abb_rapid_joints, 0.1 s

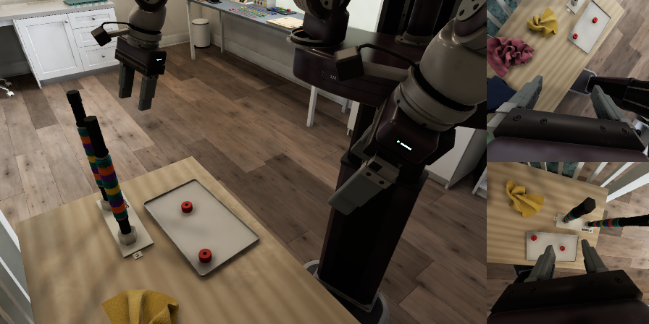R joints 38 14 36 100 -1 12 139, 390 -447 450, 24 -19 -95, 5 -98 21, 52. L joints -6 31 -3 117 37 41 77, 421 60 502, -5 -40 -92, -98 -16 12, 94. Torso joints 988. Base. Camera 766 145 763, -64 -49 -60, -61 79 0
T_ROB_R: MoveAbsJ [37.9,14.2,36.0,99.7,-1.3,12.4,138.8], vmax, fine, tool0;
T_ROB_R: g_MoveTo 51.7;
T_ROB_L: MoveAbsJ [-6.1,31.4,-2.9,116.8,37.4,41.3,76.8], vmax, fine, tool0;
T_ROB_L: g_MoveTo 94.0;
Set_torso [988.5];
Set_base [0.0,0.0,0.0];

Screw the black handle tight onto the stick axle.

Stop;
